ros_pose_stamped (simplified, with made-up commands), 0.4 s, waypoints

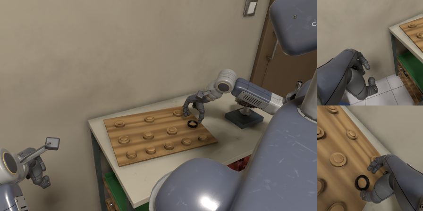R 497 -298 860, 0 0 -100, 100 -3 0, 55, tips 15 12 124, 23 82 125, 6 82 125, -10 40 66, -21 39 60. L 502 302 912, 6 -33 -94, -98 15 -11, 11, tips 17 -28 107, 18 -65 108, 6 -44 74, -10 -40 66, -21 -39 60. Base. Camera -21 383 1405, 63 -58 -51, -66 -75 4
right_pose: {position: {x: 0.4968, y: -0.2983, z: 0.8602}, orientation: {x: -0.718, y: -0.696, z: 0.003, w: 0.000}}
right_gripper: {position: 0.0554}
right_thumb: {thumb_x: 0.0148, thumb_y: 0.0117, thumb_z: 0.1243}
right_index: {index_x: 0.0234, index_y: 0.0823, index_z: 0.1252}
right_middle: {middle_x: 0.0061, middle_y: 0.0819, middle_z: 0.1248}
right_ring: {ring_x: -0.0097, ring_y: 0.0402, ring_z: 0.0665}
right_little: {little_x: -0.0214, little_y: 0.0393, little_z: 0.0596}
left_pose: {position: {x: 0.5022, y: 0.3023, z: 0.9120}, orientation: {x: 0.635, y: -0.753, z: 0.146, w: 0.086}}
left_gripper: {position: 0.0114}
left_thumb: {thumb_x: 0.0174, thumb_y: -0.0282, thumb_z: 0.1065}
left_index: {index_x: 0.0175, index_y: -0.0655, index_z: 0.1080}
left_middle: {middle_x: 0.0064, middle_y: -0.0436, middle_z: 0.0742}
left_ring: {ring_x: -0.0099, ring_y: -0.0401, ring_z: 0.0661}
left_little: {little_x: -0.0214, little_y: -0.0390, little_z: 0.0595}
base: {forward: 0.0000, left: 0.0000, turn_left: 0.000}

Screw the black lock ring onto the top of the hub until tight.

right_pose: {position: {x: 0.4951, y: -0.2979, z: 0.8331}, orientation: {x: -0.718, y: -0.696, z: 0.002, w: 0.000}}
right_gripper: {position: 0.0558}
right_thumb: {thumb_x: 0.0149, thumb_y: 0.0113, thumb_z: 0.1243}
right_index: {index_x: 0.0234, index_y: 0.0826, index_z: 0.1252}
right_ring: {ring_x: -0.0098, ring_y: 0.0406, ring_z: 0.0662}
right_little: {little_x: -0.0208, little_y: 0.0396, little_z: 0.0591}
left_pose: {position: {x: 0.5024, y: 0.3021, z: 0.9124}, orientation: {x: 0.635, y: -0.753, z: 0.146, w: 0.086}}
left_thumb: {thumb_x: 0.0175, thumb_y: -0.0280, thumb_z: 0.1066}
left_index: {index_x: 0.0175, index_y: -0.0658, index_z: 0.1078}
left_middle: {middle_x: 0.0064, middle_y: -0.0437, middle_z: 0.0743}
left_ring: {ring_x: -0.0099, ring_y: -0.0402, ring_z: 0.0660}
left_little: {little_x: -0.0210, little_y: -0.0390, little_z: 0.0595}
base: {forward: -0.0001, left: 0.0000, turn_left: 0.000}
